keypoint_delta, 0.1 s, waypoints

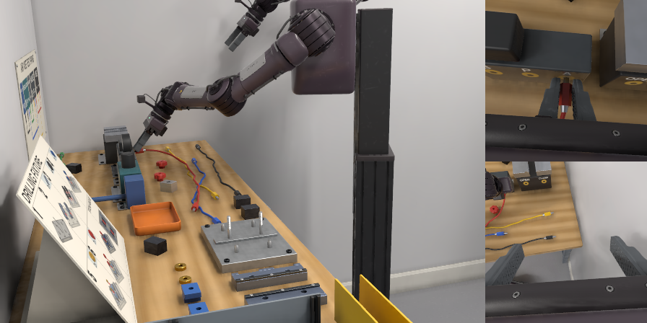R -50 129 2132, -68 73 -2, -15 -11 98, 110. L -375 443 1856, -61 77 -17, -26 0 97, 15. Base. Camera 1358, -1 26 96, 100 4 0

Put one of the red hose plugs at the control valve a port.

R499500500500500500500500500 L498500500500498484493498513 B500500500
